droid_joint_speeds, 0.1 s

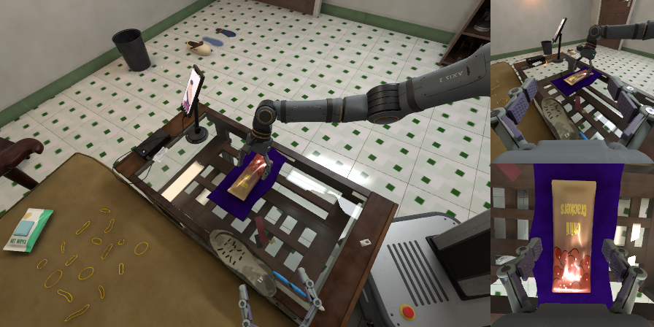R joints 29 27 51 46 -73 -69, 593 -380 49, 29 31 -91, 74 -68 0, 94. L joints 34 2 55 88 -85 91, 607 8 257, 10 -99 -7, -99 -11 4, 106. Torso joints 468. Camera 640 84 773, -3 -57 -82, -99 14 -6

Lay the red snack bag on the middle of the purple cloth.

[-0.52, 0.35, 1.17, 0.24, -0.41, 0.66, 0.03, 0.00, 0.00, 0.00, 0.00, 0.00, 0.00, 0.00, 0.000]
